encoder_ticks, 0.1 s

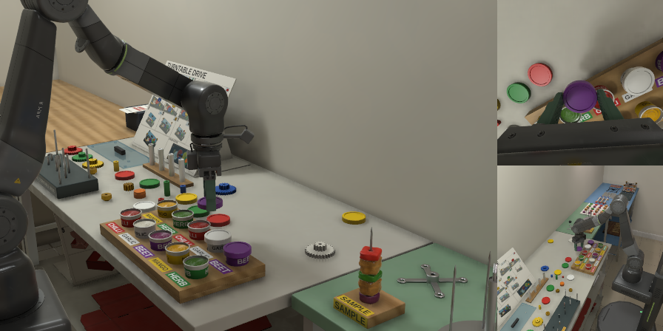R joints -11 30 92 0 58 30, 519 23 93, 0 0 -100, -32 -95 0, 56. Torso joints 433. Base. Camera -24 -1276 629, 42 85 -31, 89 -45 -2
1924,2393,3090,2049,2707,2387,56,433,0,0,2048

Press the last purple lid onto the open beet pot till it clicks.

1935,2334,3182,2049,2678,2385,45,433,0,0,2048
